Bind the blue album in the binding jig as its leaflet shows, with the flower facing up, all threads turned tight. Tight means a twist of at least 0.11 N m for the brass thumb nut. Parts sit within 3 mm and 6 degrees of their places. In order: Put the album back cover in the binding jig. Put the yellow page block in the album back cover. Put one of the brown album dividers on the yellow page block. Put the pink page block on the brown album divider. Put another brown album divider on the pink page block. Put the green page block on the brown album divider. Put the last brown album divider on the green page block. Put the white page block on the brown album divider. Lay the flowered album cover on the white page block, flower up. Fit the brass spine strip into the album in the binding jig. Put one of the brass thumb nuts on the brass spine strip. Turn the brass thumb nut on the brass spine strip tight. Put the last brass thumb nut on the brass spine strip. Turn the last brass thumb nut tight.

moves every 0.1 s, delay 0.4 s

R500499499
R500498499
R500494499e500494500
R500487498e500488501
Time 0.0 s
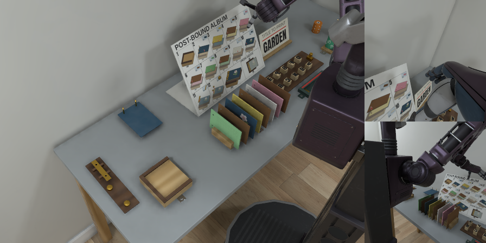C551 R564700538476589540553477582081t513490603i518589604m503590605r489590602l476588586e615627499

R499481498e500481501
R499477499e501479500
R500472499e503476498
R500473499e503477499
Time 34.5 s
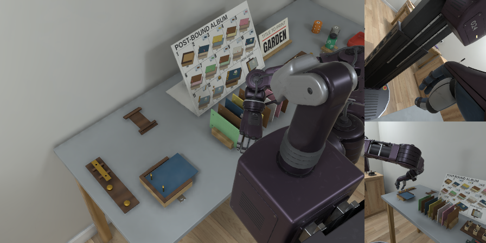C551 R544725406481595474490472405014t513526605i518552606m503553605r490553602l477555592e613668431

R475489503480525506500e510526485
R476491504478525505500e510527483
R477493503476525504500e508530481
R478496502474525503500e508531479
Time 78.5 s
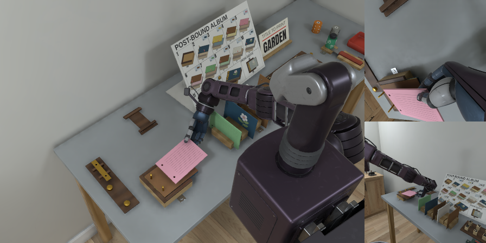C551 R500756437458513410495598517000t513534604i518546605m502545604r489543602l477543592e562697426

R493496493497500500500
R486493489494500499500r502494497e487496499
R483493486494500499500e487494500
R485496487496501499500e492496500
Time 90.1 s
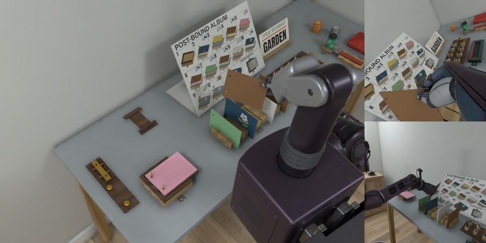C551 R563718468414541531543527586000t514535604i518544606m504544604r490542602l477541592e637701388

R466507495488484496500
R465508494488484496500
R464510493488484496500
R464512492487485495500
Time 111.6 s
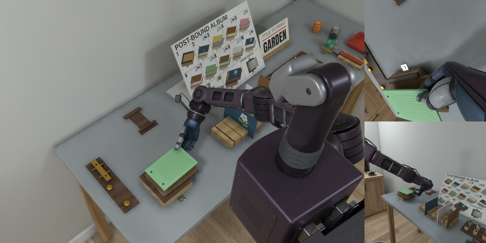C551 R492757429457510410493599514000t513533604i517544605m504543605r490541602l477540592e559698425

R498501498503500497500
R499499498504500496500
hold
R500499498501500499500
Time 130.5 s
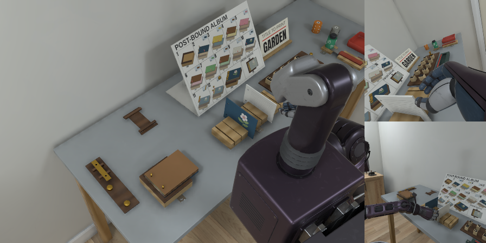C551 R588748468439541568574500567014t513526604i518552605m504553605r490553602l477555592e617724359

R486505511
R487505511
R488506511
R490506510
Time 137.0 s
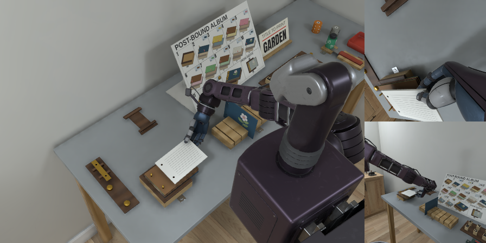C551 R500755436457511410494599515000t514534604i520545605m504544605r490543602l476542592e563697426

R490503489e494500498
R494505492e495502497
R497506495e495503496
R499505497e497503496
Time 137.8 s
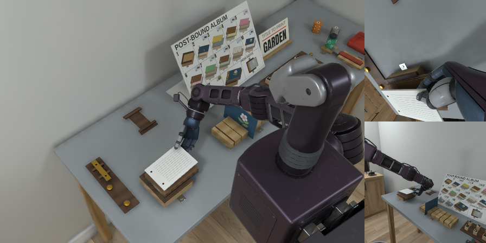C551 R492756429458510410499599511000t514534604i520545605m504544605r490543602l476542592e556696425

R498502496501500498500
R498498497502500497500
R498495497504500496500
R499495497503500497500
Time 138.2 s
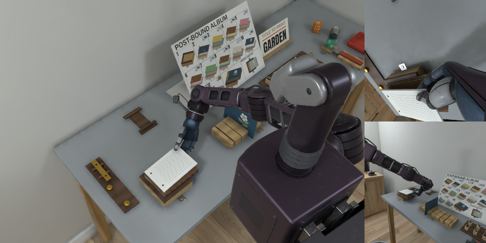C551 R492757429458510410499599512000t514534604i520545605m504544605r490543602l476542592e556696425

hold
hold
hold
R500498499t499520491i497486494m500495498r500498499
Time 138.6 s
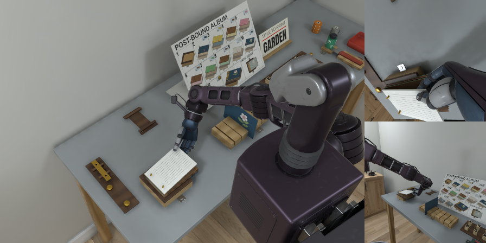C551 R491756428459516410504599516000t514534604i520545605m504544605r490543602l476542592e558694427

Rt499507497i499496498m500498499r500499500
R502499501t500499500i499501500m500501500r500501500l500501500
R505502504t500498500i499504500m500503500r500503500l500504500
R509504507502500500500t500496500i500506500m500505500r500505500l500505500
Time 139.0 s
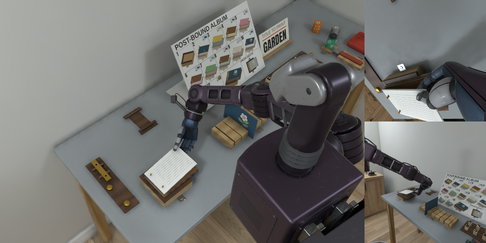C551 R492756428459516410504599516000t514534604i520545605m504544605r490543602l476542592e558694427

R513504509503500501500t500495500i499507500m500507500r500506500l500511500
R517502512506499504500t499495500r500506500
R519500513509499506500t499497500i498502500l501506500
R514498510513501507500m499501500r499503500l500503500
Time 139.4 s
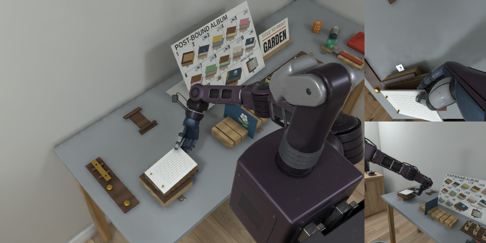C551 R494756430458517411504599516005t514530604i520548605m504547605r490547602l477545592e559695427

R507495504516503508500
R503493500517504509500e537490508
R503493499517504510500e534490506
R504494499517504510500
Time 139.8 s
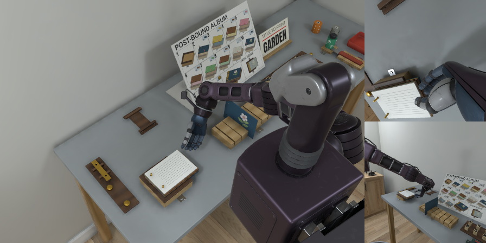C551 R500757435457525413497596528014t513526604i518553605m504553605r490552602l477554592e570694430

R505494498517504510500
R506494498517505510500
R508494497516505511500
R510495496516505511500
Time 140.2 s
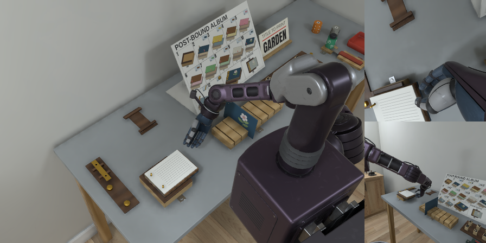C551 R502755436448539423487585551014t513526604i518552605m503553605r489553602l476555592e584690432

R511495496516505510500
R513495495516506510500
R515495494516506510500
R518496495516507511500
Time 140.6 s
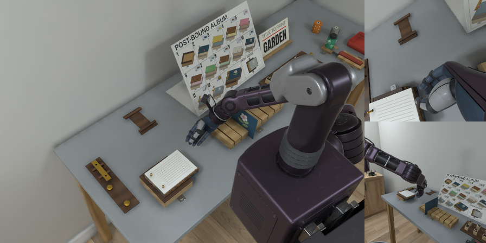C551 R505753436437547438480567571014t513526604i518552605m503553605r489553602l476555592e596687431

R521497496516508511500
R525497496515509510500
R528497495515509510500
R532498494515511510500
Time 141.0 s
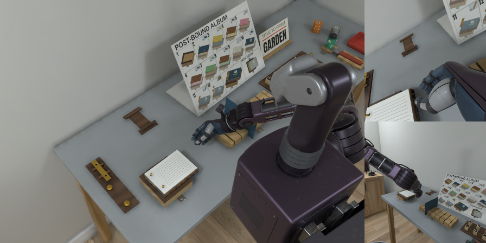C551 R510751434425549455478546586014t513526604i518552605m503553605r489553602l476555592e609694423

R536499494514512510500
R541500495512514509500
R542501497510515508500
R539502498507514506500
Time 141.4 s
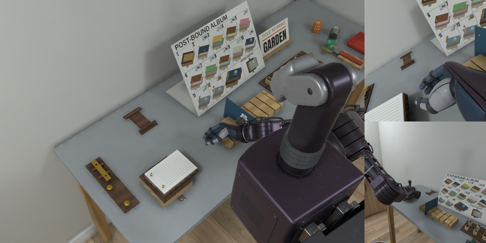C551 R521749433414545475485524596014t512526604i518552605m503553605r489553602l476555592e624703405

R534503500505513504500
R534502502504515503500
R536502503503517502500
R537501505502519501500
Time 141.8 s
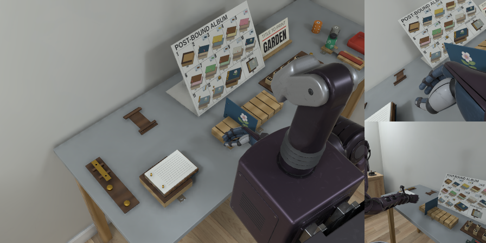C551 R538748432407537498501508600014t512526604i518552605m503553605r489553602l476555592e632711376

R534500508501520500500
R529500511500522499500
R523500513499521498500e484508479
R517499515499521497500e483510488
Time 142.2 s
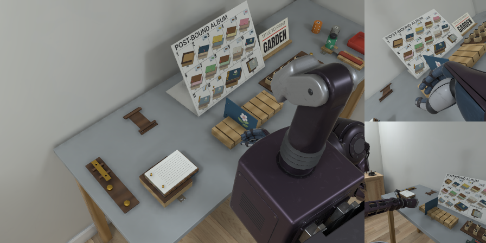C551 R552748433408533519522504597014t512526604i518552605m503553605r489553602l476555592e630714355

R512498517499521497500e480513494
R507498518499520496500e475516498
R503498517500519496500e473517501
R501498515500516497500e474515503
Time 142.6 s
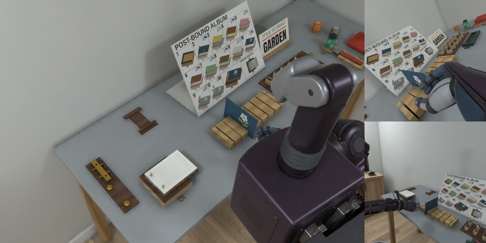C551 R564748439418536545549503587014t512526604i518552605m503553605r489553602l476555592e624717345

R499498511500512497500e479512503
R499499507e487507502
hold
hold
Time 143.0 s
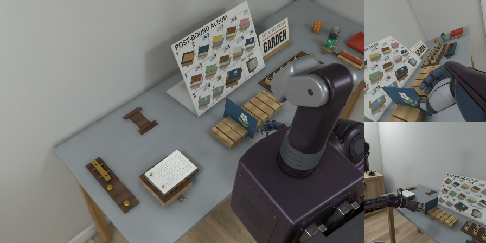C551 R567747447434539564570501571014t512526604i518552605m503553605r489553602l476555592e614724345

hold
hold
hold
hold
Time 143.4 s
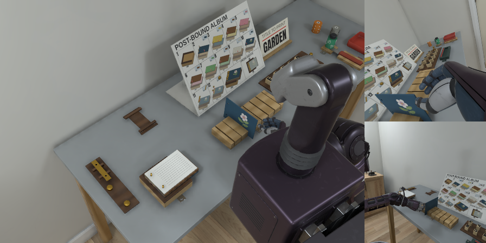C551 R567747448439540568574500567014t512526604i518552605m503553605r489553602l476555592e610725346

R499500501
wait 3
R494502505499500501500
R490504510498500502500
R488506513498500502500
R488506513
R488506511
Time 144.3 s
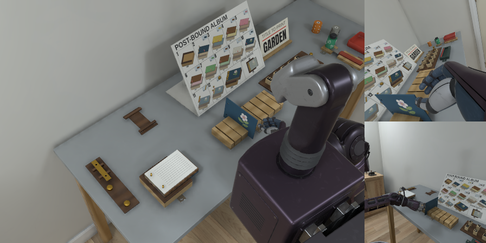C551 R566747449438540568574501567014t512526604i518552605m503553605r489553602l476555592e610726347

R489506510
R493504506
hold
hold
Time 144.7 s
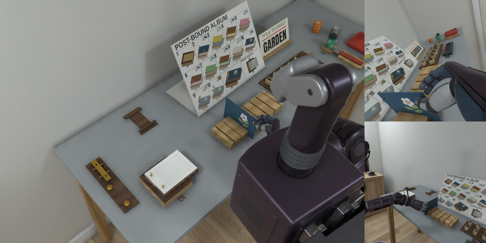C551 R562749455438540567574503567014t512526604i518552605m503553605r489553602l476555592e606728352

Rt500504500i499497500m500495500r500495500l500494500
hold
Rt500504500i500497500m500495500r500495500l501494500
Rt500504500i500496500m500495500r500495500l501493500
R499500500t500504500m500495500r500495500
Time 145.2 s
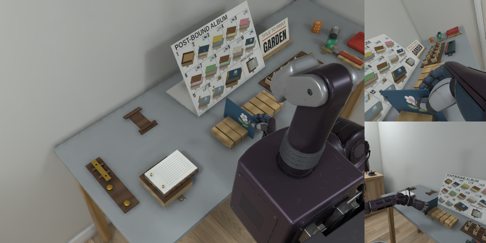C551 R560750456438540567574503567014t512526604i518552605m503553605r489553602l476555592e604729354

Rt500504500i500496500m500495500r500495500
Rt500499500i500496500m500499500
Ri500496501r500499500
Rt500502499m500498499r501498499l500498500
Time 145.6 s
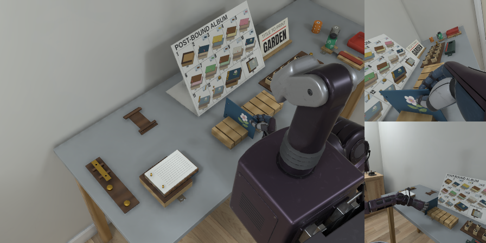C551 R560750456438540567574503567004t513531604i518548605m503546605r489547602l477547592e604729354

Rt501514496i500496498m501495498r501497499l500497500
Rt503525489i499490494m501492496r501496498
Rt504531484i499487492m501491495r501495498
Rm501490495
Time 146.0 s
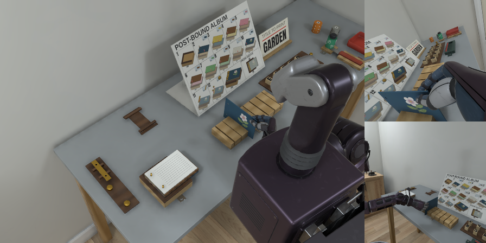C551 R560750456438540567574503567002t513530605i518544606m503544606r489544603l477544592e604729354

Rt504528485
Rr501494497
hold
Rm498491495
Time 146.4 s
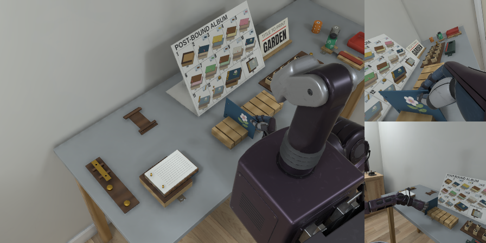C551 R560750456438540567574503567000t512534604i515543604m504544605r490544603l477541592e604729354

R499498499
R499489499e506498504
R499479500e511496507
R499471500500499501500e516495510
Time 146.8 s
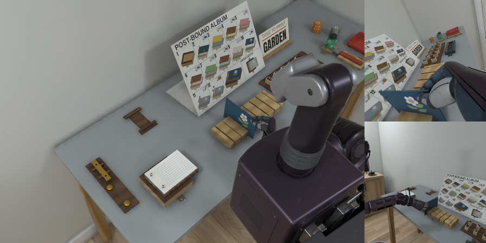C551 R560751456438540567574503567000t512533604i515543604m505543605r490544602l477541592e604729354

R498468500500497502500e519493512
R497471502500494504500i502486493m502490494r500496498e524490516
R496476504499490505500t502526486i502482491m502491495r499501501e528486521
R492480506496487505500
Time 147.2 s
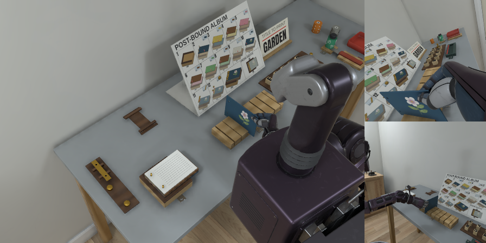C551 R560743457437540567574503567000t512534604i514544604m502543605r490543602l477541592e608728356

R489482507494484505500i499484492m498492496
R485486507492483505500t499526486i498485493r500498499
R484489507490484504500
R483492506489484503500i500484492m498490495r501497499
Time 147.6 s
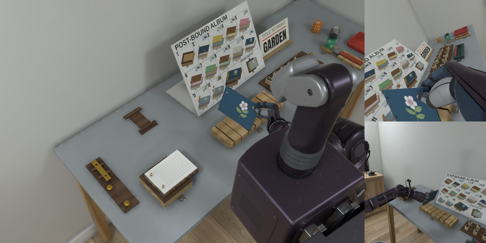C551 R558733458427538557564509576000t515535604i519545605m507543605r489541601l477541592e619723364

R482495506489484503500
R482497505488485502500
R481499505487485501500e509463544
R481500504488485501500e504464542
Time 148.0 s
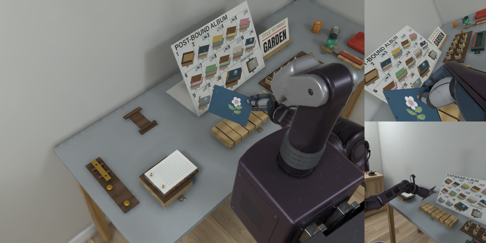C551 R551728460414538533544524587000t514535603i516546605m505543605r489540601l477541592e630712381

R481501504488485501500
R481503503487486500500t499526486m501490494
R481504502487486499500
R480506501487486499500
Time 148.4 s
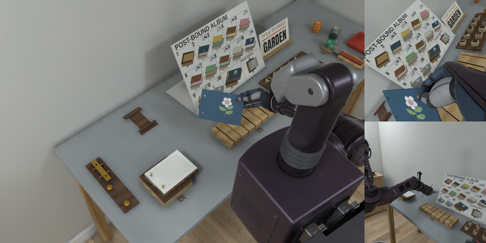C551 R543728461408539507524540588000t514535603i517546605m503542605r490540601l477541592e633698398

R478506500487486499500t497526486m498492495
R477507498486486498500
R477508497486486498500
R477510496486486498500
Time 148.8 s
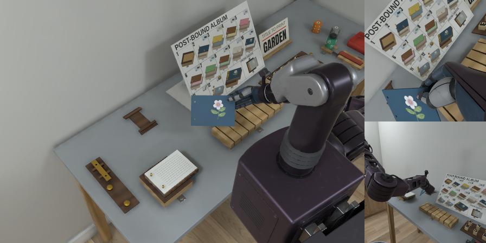C551 R536730461410539482507556583000t515535604i517545605m507542605r490540601l477541592e628691411

R476511494487487498500
R476512492487487497500
R476513490487487496500
R476515488487487495500
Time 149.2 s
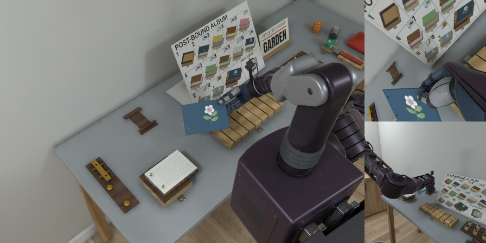C551 R527733460417534457493571570000t514535604i517545605m506543605r490540601l477541592e617695418

R476517486487487495500
R476518484487487495500e457499511
R476519481487487494500t496526486i499485493m498491495e457494512
R478518480489489493500e458493510
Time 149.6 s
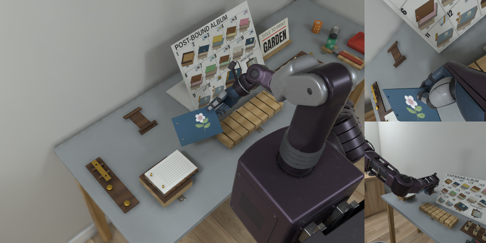C551 R518739455428527436485584552000t514535604i517545605m506543605r490540601l477541592e601700423

R480518480491490493500e461495505
R483518479492491494500i497488495m503488493e462496502
R485517480493493494500e464498499
R486516480494494494500e466498496
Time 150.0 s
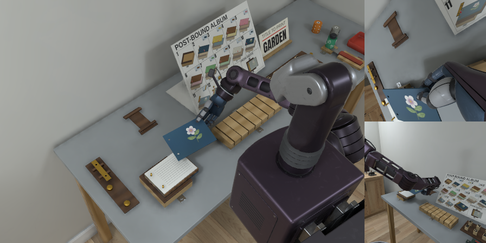C551 R508746448443519420484593533000t513534604i520545605m502543605r490541602l477541592e583699427

R488514481495494495500e469499495
R493508488497496497500e480500496
Ri496487494m503488492r501496498
hold
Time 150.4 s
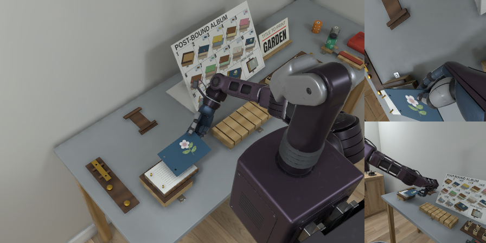C551 R502754440454514412489597521000t513534604i520545605m502542605r490541602l477541592e568698427

hold
Ri502484492r500499499
R499500498
R499500497
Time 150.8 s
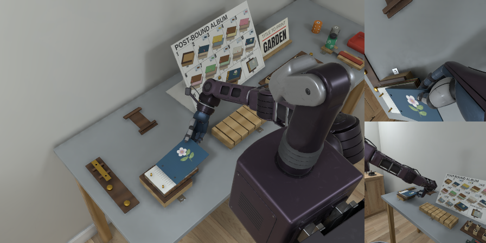C551 R501756437458512410491598518000t512534604i515545605m502542604r490539601l477541592e562698426

hold
hold
R500499498
hold
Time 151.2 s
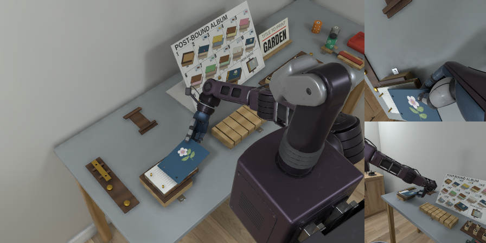C551 R500756437458512410491598518000t512534604i516545605m503542604r490540601l477541592e563698426

hold
R494496495499502503500
R489494491498503506500e506501501
R486494489497503507500
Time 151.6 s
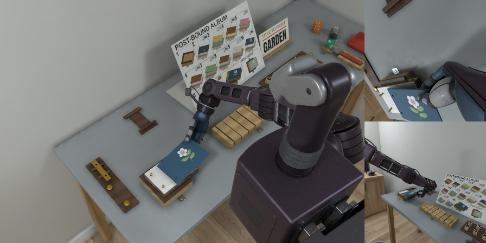C551 R500756436458512410491598518000t512534604i516545605m503542604r490540601l477541592e563698426

R486496488498502505500
R486499486499502503500
R488501487t497527486i501485493m502489494r500499500
R493504491
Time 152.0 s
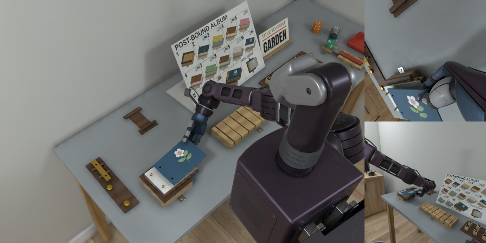C551 R497754434454507411485598516000t512534604i516545605m503542604r490540601l477541592e565698426

R497506495
R499507497i502484492
R499505497
R499503497
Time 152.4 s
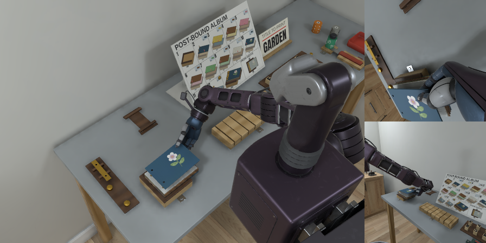C551 R492754429453505412483597515000t511534604i514545605m502542605r490540601l477541592e564700425

R498503496t498528485i499488495
R498504495
R497504494500499499500
R497502495501499498500
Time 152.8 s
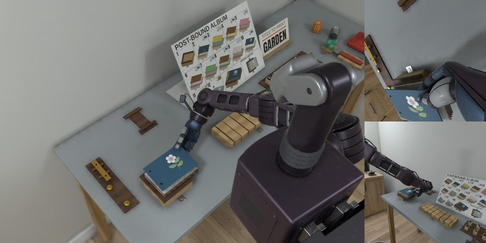C551 R492756429452505412483597515000t511533604i518544604m503541605r490540602l477541592e563701424

R497498495503500496500
R499495496505500495500
R499493497505500494500
R500494499i500486494
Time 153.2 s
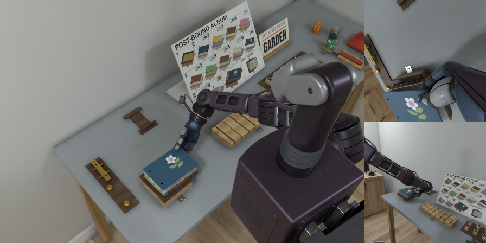C551 R491757429453507412484597516000t511533604i517545605m503541605r490540601l477541592e562701424

R500497499501500499500
R500499499
Rt499528485i494492496r500495497
hold
